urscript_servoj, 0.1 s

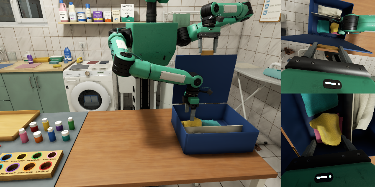R joints 78 9 -102 89 -101 76 8, 527 63 914, -1 0 -100, 97 -26 -1, 83. L joints 129 51 -105 129 -74 81 61, 450 186 1253, 23 -6 -97, -26 -97 0, 70. Torso joints 740. Base. Camera 1227 -449 1391, -88 28 -39, 30 95 0
servoj([1.3675, 0.1526, -1.7801, 1.5518, -1.7712, 1.3296, 0.1374]) # right
rq_move(64) # right
servoj([2.2436, 0.8911, -1.8283, 2.2562, -1.2858, 1.4117, 1.0578]) # left
rq_move(93) # left
set_torso([0.740])
set_base([0.000, 0.000, 0.0000])

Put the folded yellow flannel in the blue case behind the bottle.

servoj([1.3462, 0.1533, -1.7927, 1.5277, -1.7876, 1.3090, 0.1207]) # right
rq_move(68) # right
servoj([2.2438, 0.8928, -1.8284, 2.2567, -1.2862, 1.4109, 1.0615]) # left
rq_move(105) # left
set_base([0.000, 0.000, 0.0005])
